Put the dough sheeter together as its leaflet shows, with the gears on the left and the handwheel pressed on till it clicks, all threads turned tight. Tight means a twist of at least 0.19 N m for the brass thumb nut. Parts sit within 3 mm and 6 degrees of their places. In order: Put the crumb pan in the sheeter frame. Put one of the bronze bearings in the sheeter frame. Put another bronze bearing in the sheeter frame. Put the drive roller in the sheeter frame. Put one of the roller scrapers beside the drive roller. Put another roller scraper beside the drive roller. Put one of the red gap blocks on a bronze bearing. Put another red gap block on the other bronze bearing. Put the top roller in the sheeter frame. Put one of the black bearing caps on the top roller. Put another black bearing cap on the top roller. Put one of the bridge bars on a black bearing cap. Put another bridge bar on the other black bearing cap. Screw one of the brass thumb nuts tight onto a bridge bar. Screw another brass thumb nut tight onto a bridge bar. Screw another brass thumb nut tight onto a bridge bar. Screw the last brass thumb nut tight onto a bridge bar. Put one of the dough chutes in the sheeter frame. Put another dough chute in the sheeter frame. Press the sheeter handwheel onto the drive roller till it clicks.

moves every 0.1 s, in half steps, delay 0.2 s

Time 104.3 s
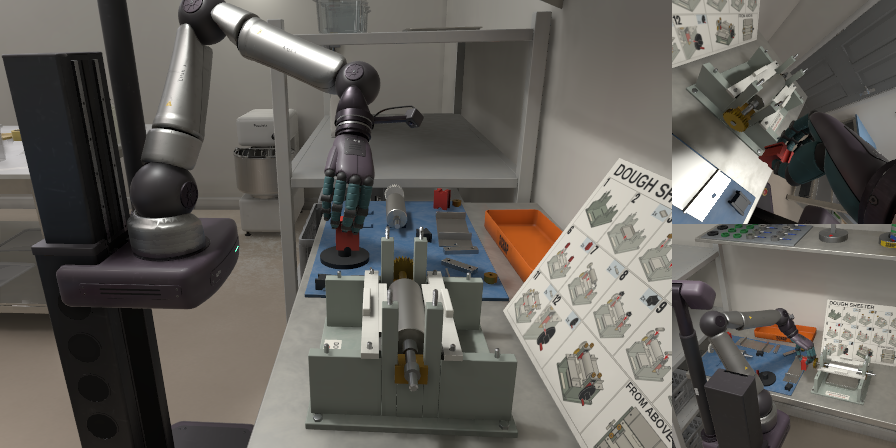C520 R505566438483598500504500400021t516529624i521565625m504564624r487562622l473563609e438486507

R530440374500504500500
R531454369499504498500
R532464365499504498500
R532468365498504499500
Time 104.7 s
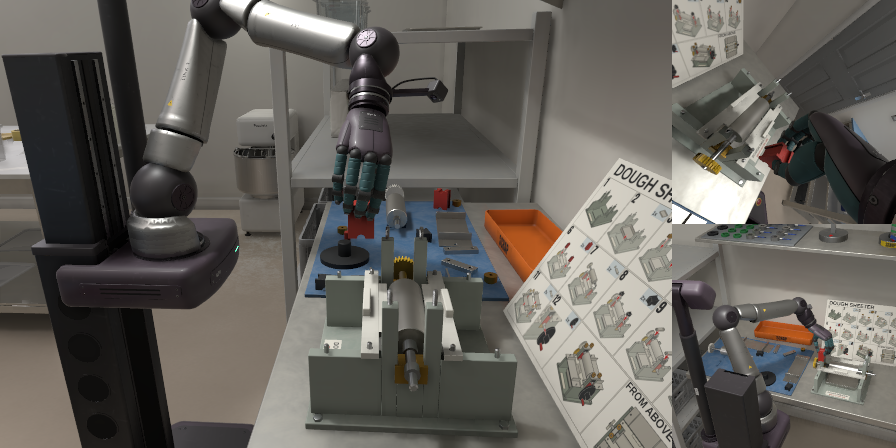C520 R510554418482598500502501400021t515529624i521565625m504565625r488562622l473563609e449486498

R532470367
R531472369500504500500
R528484379499504498500
R525502392499504498500
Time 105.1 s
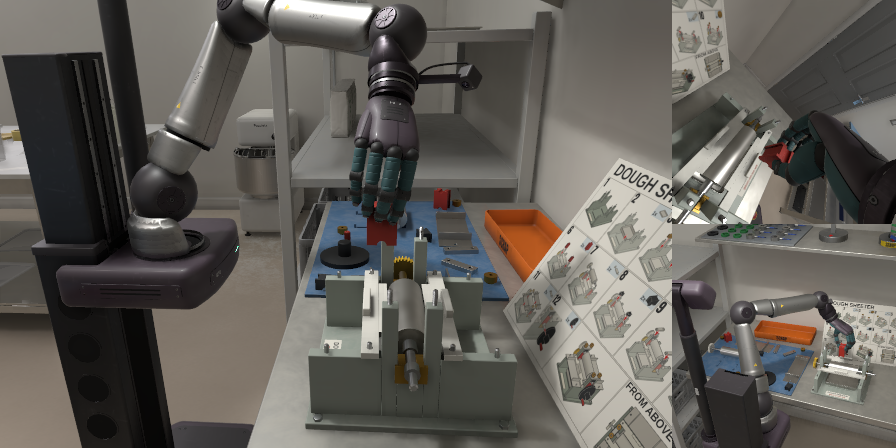C520 R516549396482598500500500400021t515529624i521565625m504565625r488562622l473563609e464489486

R520524414
R513540440
R507546462
R502540480
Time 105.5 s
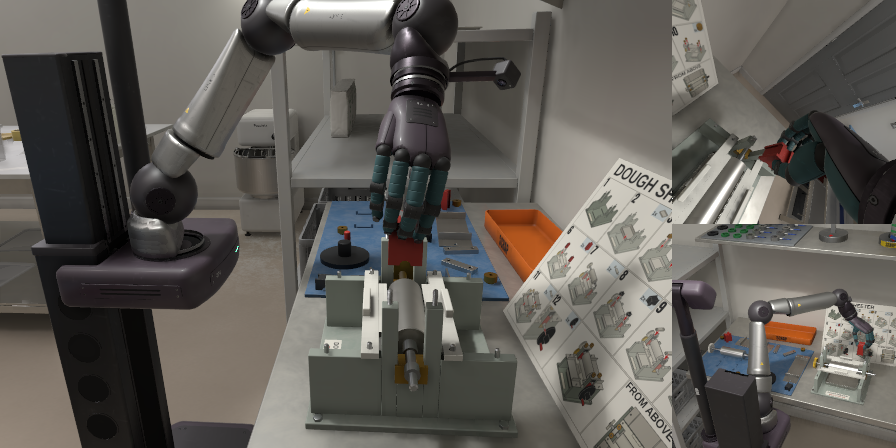C520 R520549380482598501498500400021t515529624i521565625m504565625r488562622l473563609e472493477

R500528492
R499516498
hold
hold
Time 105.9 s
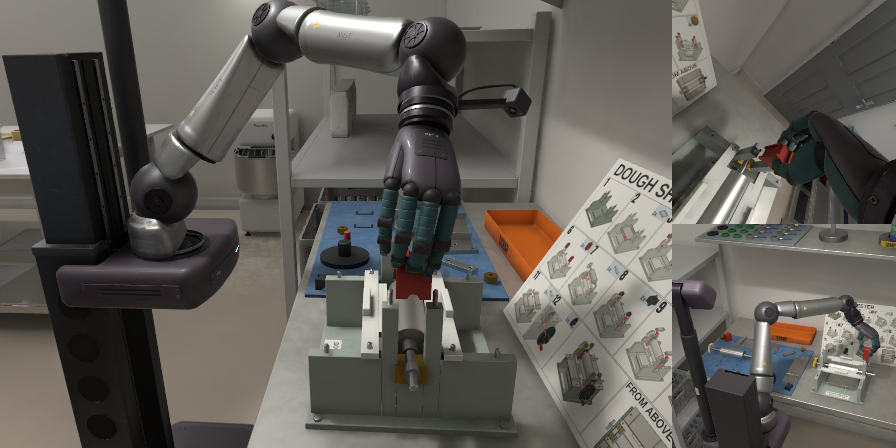C520 R521556375483598500498500400021t515529624i521565625m504565625r488562622l473563609e476496474

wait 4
R496498501
hold
hold
hold
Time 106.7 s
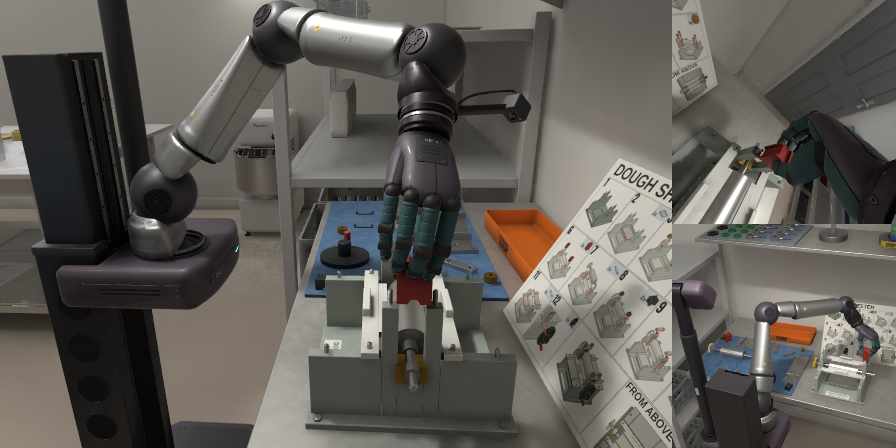C520 R521557375483598500498500400021t515529624i521565625m504565625r488562622l473563609e476496474

hold
R498502501500498500500
R498506501502494499500
R498510501
R498510501
R498510501
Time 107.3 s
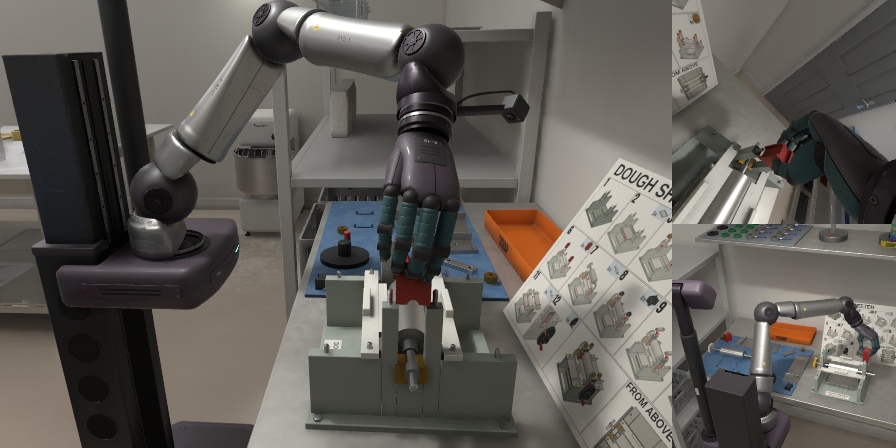C520 R521557375483598500499500400021t515529624i521565625m504565625r488562622l473563609e476496474

R498510501
R498510501
R498510501t498512496m500498499r500498499
hold
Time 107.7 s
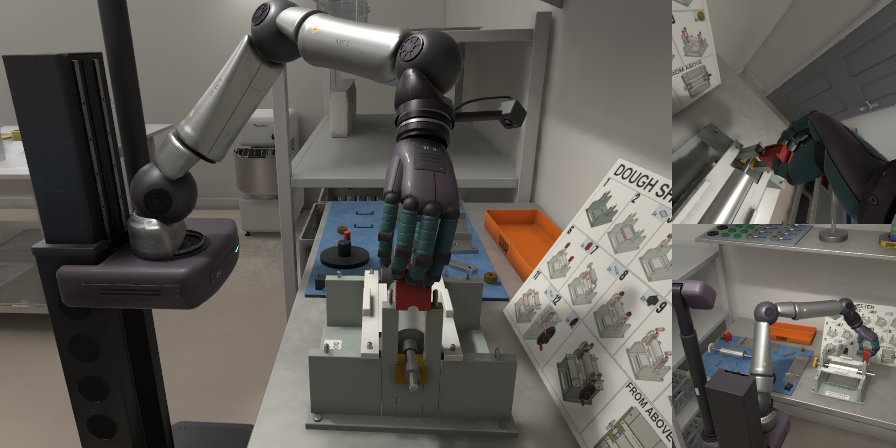C520 R521559375483599501501501400021t515529624i521565625m504565625r488562622l473563609e476496474

hold
R498500501
hold
hold
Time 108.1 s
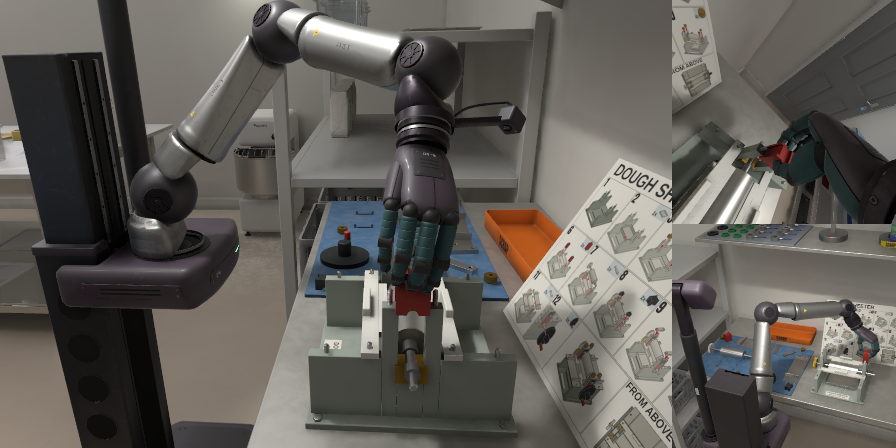C520 R521560375483599501501501400021t514529624i521565625m504565624r487563622l473563609e476496474

R498508501
R498520501
R498534501
R498542499t500512497
R498550499
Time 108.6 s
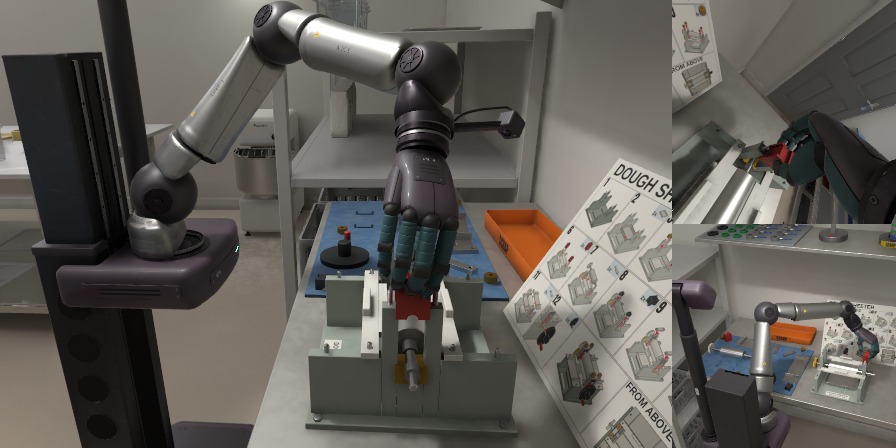C520 R521563375483599501501501400021t514529624i521565625m504565624r487563622l473563609e477497474

R498552499
R498550501498500501500
R496542501
R498532501
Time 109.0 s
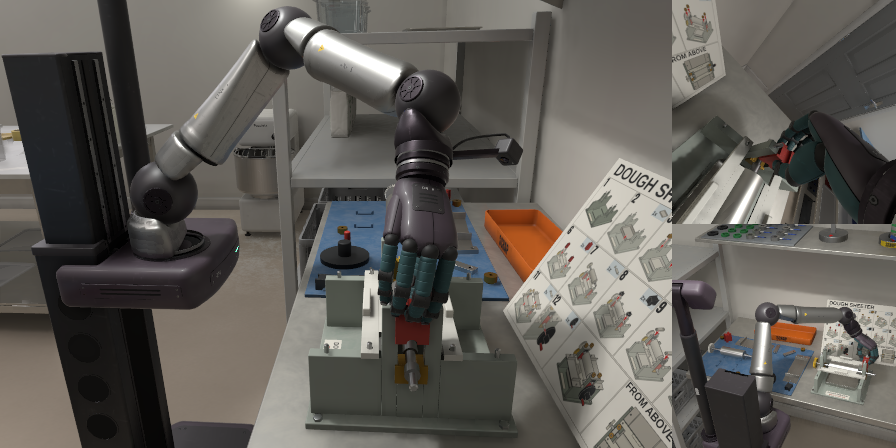C520 R521571375483598501501501400021t514529624i521565625m504564624r487563622l473563609e479498474

R496524501
hold
R498508501
R498506501
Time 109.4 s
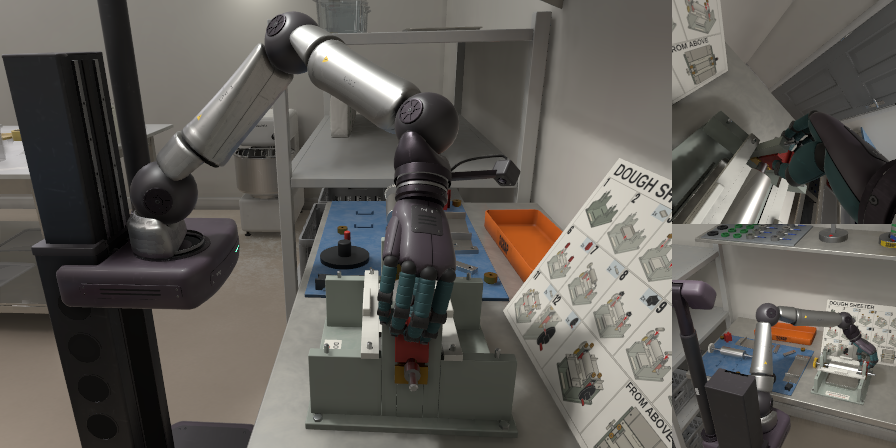C520 R521576375483598500501500400021t514529624i521565625m504564624r487563622l473563609e481500475

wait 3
R498500501
R498498501500500500500t501512497r500498500
R498498501496500499500
R498498501492500500500
R498502501492500500500
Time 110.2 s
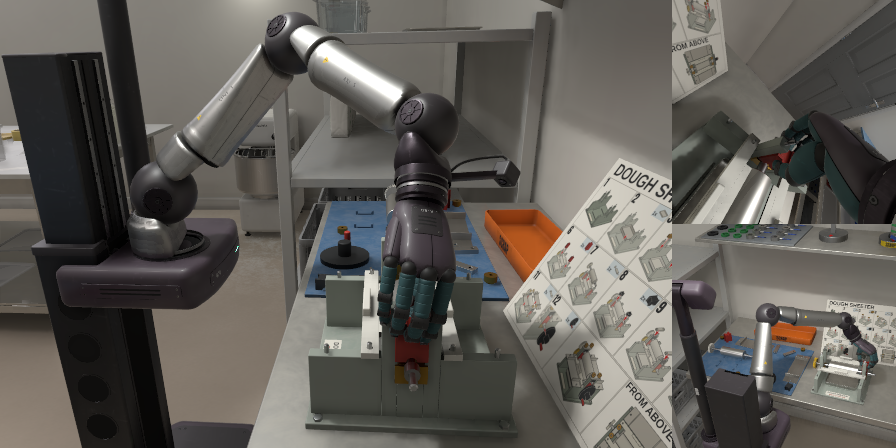C520 R521576375483598499500499400021t514529624i521565625m504564624r487563622l473563609e481500475

R498504501494500500500
R496506499
R496508501
R498510499
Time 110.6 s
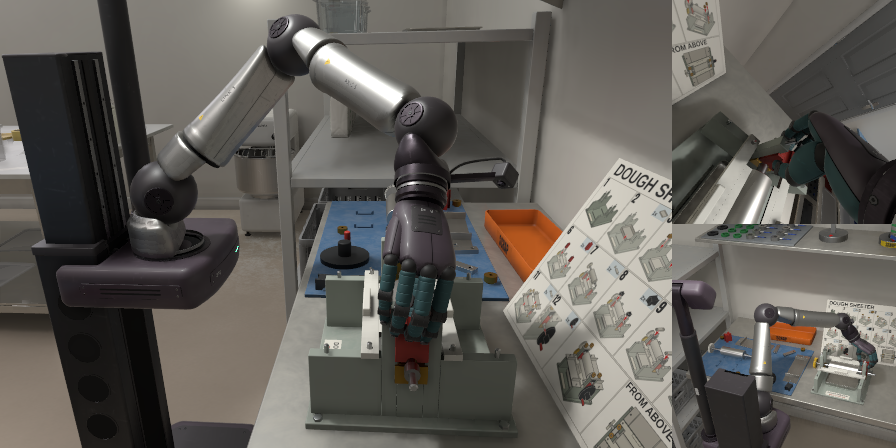C520 R521576375483598495501495400021t514529624i521565625m504564624r487563622l473563609e482501477

R498510499
hold
hold
hold
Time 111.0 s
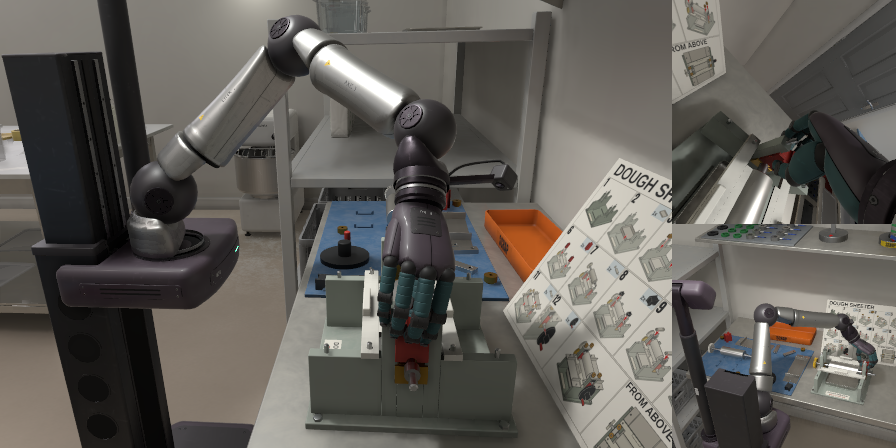C520 R521577375483598495501495400021t514529624i521564625m504564624r487563622l473563609e482502477

hold
R498504499
R498500499
R498500499504500501500
R498498499508500500500
R498500499515500500500t502512497m500499500r500497499
R498500499516500499500
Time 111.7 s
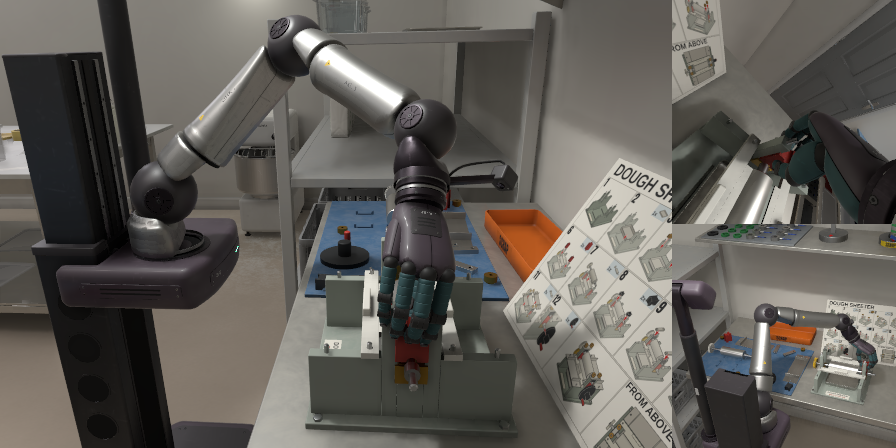C520 R521577375482598497501497400021t514529624i521564625m504564624r487563622l473563609e482501476

R498502499
R498504501510500499500
R498508501
hold
